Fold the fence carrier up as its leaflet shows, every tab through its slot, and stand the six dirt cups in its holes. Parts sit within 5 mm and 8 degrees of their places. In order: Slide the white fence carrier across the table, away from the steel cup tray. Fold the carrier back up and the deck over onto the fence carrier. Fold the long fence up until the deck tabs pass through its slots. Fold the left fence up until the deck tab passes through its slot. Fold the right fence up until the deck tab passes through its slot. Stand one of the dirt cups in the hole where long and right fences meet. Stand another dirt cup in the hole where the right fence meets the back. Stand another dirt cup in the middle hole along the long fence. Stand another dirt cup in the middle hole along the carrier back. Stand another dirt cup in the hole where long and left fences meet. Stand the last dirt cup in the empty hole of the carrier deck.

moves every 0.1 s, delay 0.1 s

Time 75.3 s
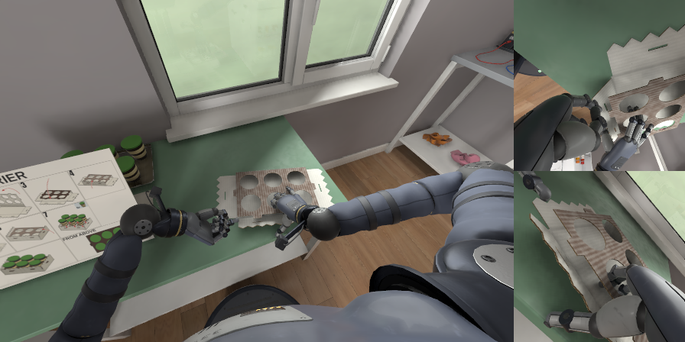C553 R525656316503600509451494587076t567510616i521595622m503608625r487594622l455620588e612583299 L485626307591502541493402521000t533422595i526400624m506460564r490462559l478463555e409628226 E486553

R500508508490501497500l508500500 L506490510502515519500i503490498
R501509503489500498500t495514498m505492502r499501500l507504495 L519492523503522529500
R502510502490500498500t495516496m505492503r499503500l507505493 L524495526503524533500i502495498
R502511501t495519494m506493503r498504500l504507491 L522497523503523533500
R502512500493500497500t495520492m505493503l499504495 L520498520503523532500e521461578
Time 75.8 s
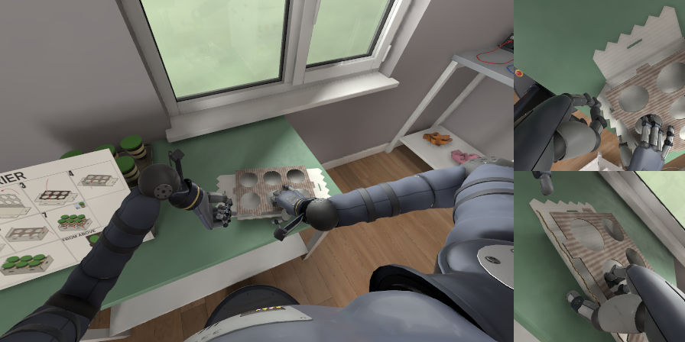C553 R524655318503600503451499587038t558547613i521595622m507604626r488595622l467624584e612581300 L491623311591541513539409511000t533422595i529391622m506460564r490462559l478463555e409621253 E486553

L520503517502519527500e515456565
L520512515501513519500e512461547
L516514511501508511500e509475527
L507508506e505489511
L501502503500500501500
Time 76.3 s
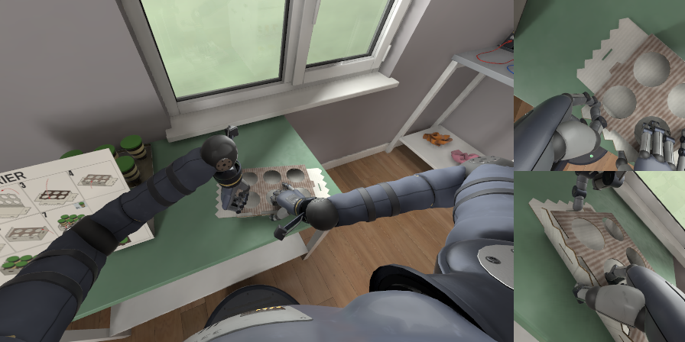C553 R524655318503600503451499587027t557558609i521595622m507604626r488597622l465627580e612581300 L500628317570571493570429493000t533422595i529390621m506460564r490462559l478463555e418603283 E486553

hold
hold
L498511499e492498498
R502512499492500497500 L495519497499501500500e486497496
R502510500488500497500 L495517499e490498497
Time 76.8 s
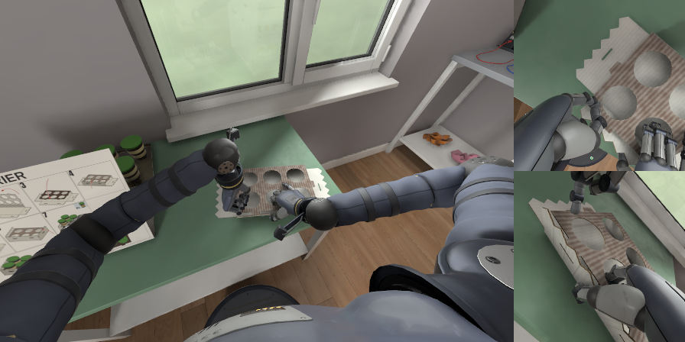C553 R524655318503600503451499587027t557558609i521595622m507604626r488597622l465627580e612581300 L500631316570571494571430493000t533422595i529390621m506460564r490462559l478463555e417602283 E486553

R501509501484500497500 L498509503
R502508502482500497500t496507497r500496500l495496505 L500505506
R502509502482500497500r500493500 L500505507i499499500
R502510500485500497500r500492499 Li498499500
Rr500493499l498497504
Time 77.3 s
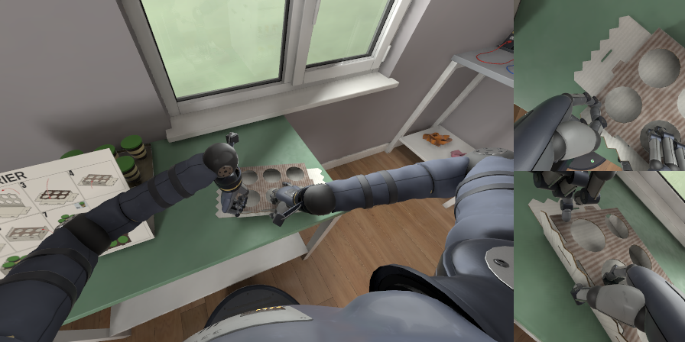C553 R525653319505599490451511587029t558556610i521595622m508603625r488592622l461625583e612577302 L499634318570571493571430492000t533422595i530391621m506460564r490462559l478463555e416601283 E486553

Rr501500500l498495506
Rr500504501l498494507
Li499499500
R502512498489500498500t491512494r499507500l500500499 L500501503i501500500
R502512498487500498500t488516492r499509500l500502497 L500501504
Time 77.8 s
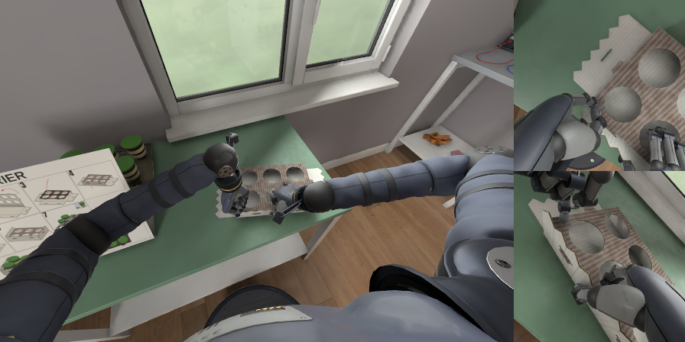C553 R525653319505599489451513586027t557557609i521595622m508602626r488592622l460623586e611576303 L499634317570571493571430493000t533422595i528390621m506460564r490462559l478463555e416601283 E486553

R502512498486501499500t486518490r498509499l500503495
R502512498486501498500t487517489l501501498 L500501504
Rr499499499l501499501
Rr499495499l501496505 L499503503
L499504503
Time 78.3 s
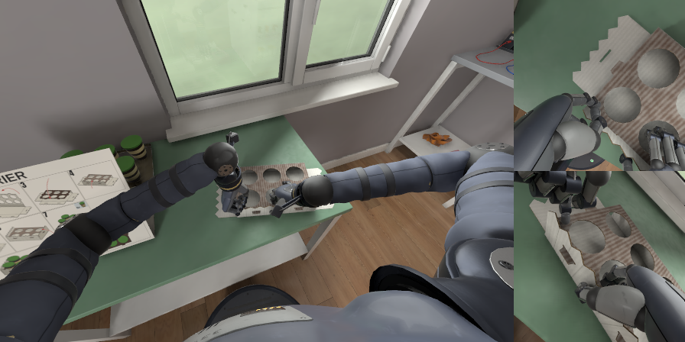C553 R524652319506598483451518586024t553561608i521595622m506604625r487598621l460625582e611575304 L499634318570571493571430493000t533422595i529390621m506460564r490462559l478463555e416601283 E486553

L500505502
Rr499499500l500497505 L500505502
Rr499498500 L501506502
Rr499498499 L501508502i500498499
Rr500497499l501494507 L501508502i500497499
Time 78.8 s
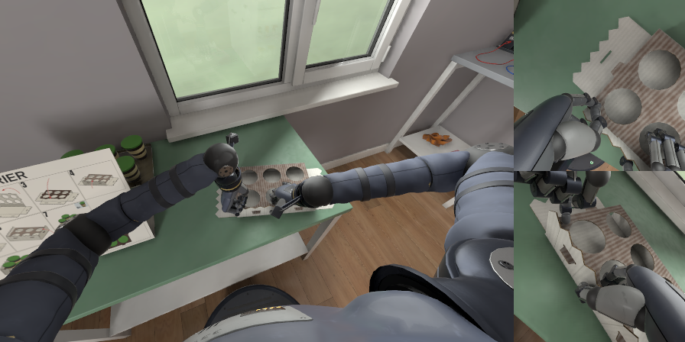C553 R524652320506598484451517586024t553562608i521595622m506604625r486594620l460625583e611575304 L499635319569572494571430492000t533422595i529392622m506460564r490462559l478463555e416601284 E486553

Rl500497503 L501509502499500498500
Rl500499500 L502509502
hold
Rl501498503 Li502494498
Rl502496506 Li502493498
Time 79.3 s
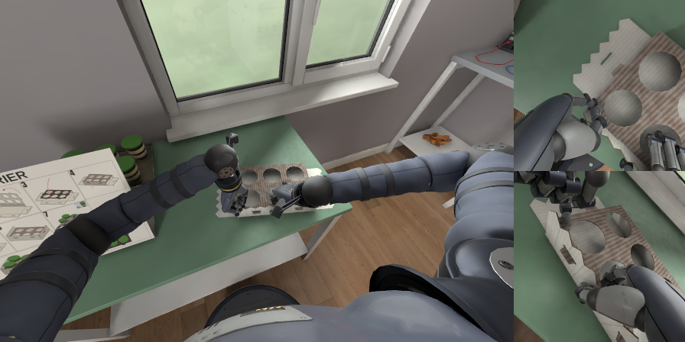C553 R524652320506598483451517585024t553561608i521595622m506604625r487592619l459625582e611575304 L498636319569572495572431492000t533422595i528394623m506460564r490462559l478463555e416601284 E486553

Rl502497505 Li502492497
Rt499495504m500499500l503494508
Rt502467512 L502509502i502491496
Rt501463513l501497504
Rt506470507i500500501m500501501l501500500 Li503489496
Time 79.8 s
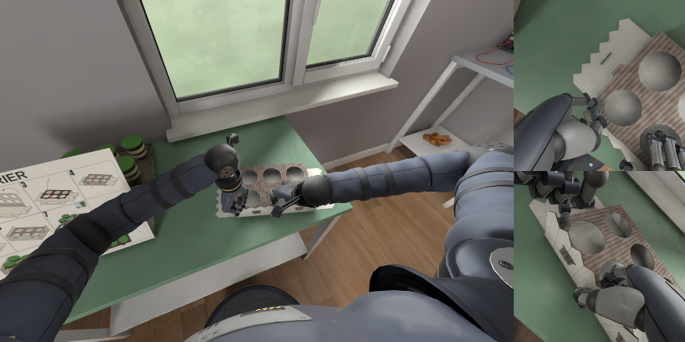C553 R524652320506598483452518586039t554545616i521595622m506603625r487591619l460625583e611575304 L499636319569572495572431492000t533422595i528394622m506460564r490462559l478463555e416601284 E486553

R503513499t515486496i500499502l499502497
Rt516491493m500500501l498503495 Li503489496
Rt513489493 Li503488496
Rt506483495l498503495 Li503489496
Rt504487497l499503495 Li504488495
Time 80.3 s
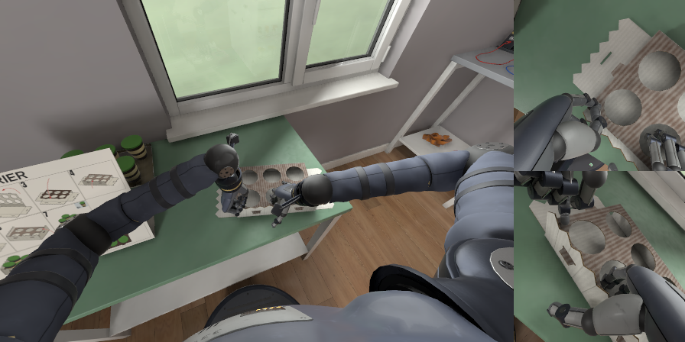C553 R524652320505598482452519586066t571518614i521594624m506604624r487591619l459627579e611575304 L499635319569572495572431492000t533422595i528393623m506460564r490462559l478463555e416601284 E486553

Rt503493497l500502496 Li504489495
Rt503498498l502499502 Li504488495
Rt503500498l502495507 Li504486494
Rt503500498l501494509
Rl501491511 L502509502
Rt503501498l501491511 L501504502
Rt503501498l502491511 L501498502i505486493
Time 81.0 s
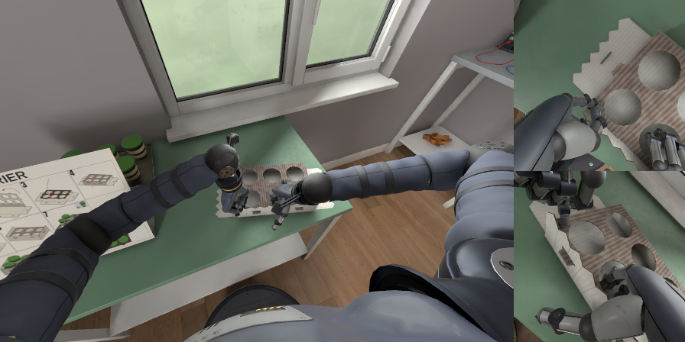C553 R524652320505598481451519585075t578508609i521594624m506603624r487591620l460627579e611575305 L499635319569572494572431492000t533422595i528393623m506460564r490462559l478463555e416601284 E486553

Rl503491510 L500491503i504486493
Rt503501498l503491510 L497486504499499497500
Rl504491510 L483487512499494490500i498505503
Rt503501498l504493509 L467493521499487482500i497510505
Rl504494508 L452502528501481475500i497510505
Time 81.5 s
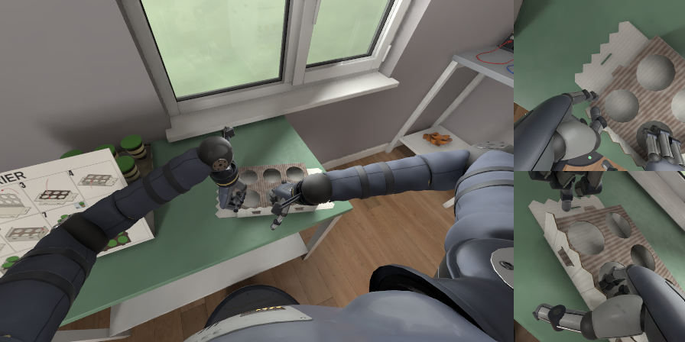C553 R524652320506598482451519585073t582510606i521594624m506601625r487590620l460626581e610575304 L496630320574567496567426496000t533422595i532379616m506460564r490462559l478463555e413600282 E486553

Rt502500499l503494507 L445508531503479471500i498506502e455515445
Rl503493509 L446515528505479472500
Rt499500501l503492509 L452521524506481476500
Rt498499501l503493509 L469524515505488485500
Rt497499502l503491510 L485523508503494493500
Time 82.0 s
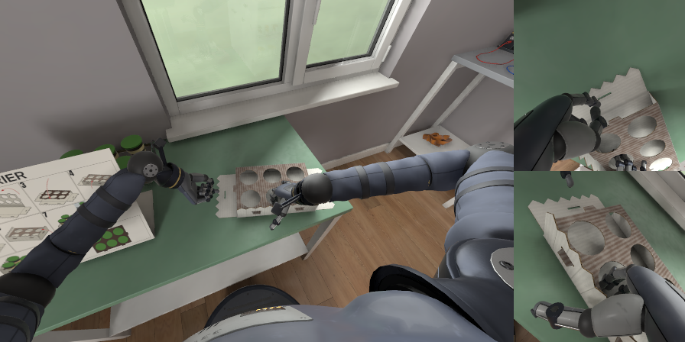C553 R524652320506598481451519585073t584510605i521594624m506601625r488590620l461626581e611575304 L471633335592526528525403508000t533422595i529390621m506460564r490462559l478463555e393608256 E486553

Rt497499502 L496515504501497497500
hold
Rt498500501
Rt498499501
Rl502492509
hold
Rt499500501l502493509 L501502502
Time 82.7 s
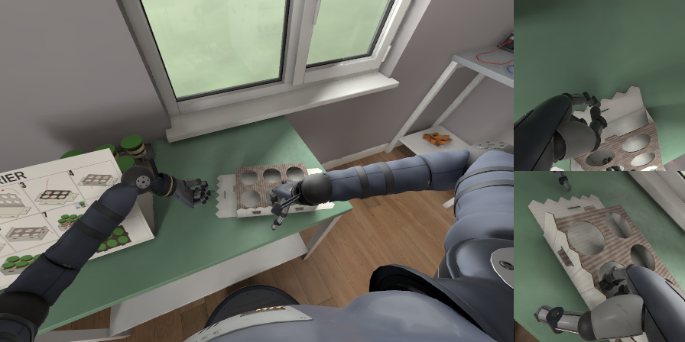C553 R524652320506598482451519585075t579508608i521594624m506601625r488590620l460626581e611575304 L467638337592519534518402506000t533422595i529390621m506460564r490462559l478463555e393611251 E486553

Rl503493508
hold
Rl503492510
Rl503493509
Rl503493508
Rl503491510 L501504501
L502508501
L502510501
L502509502
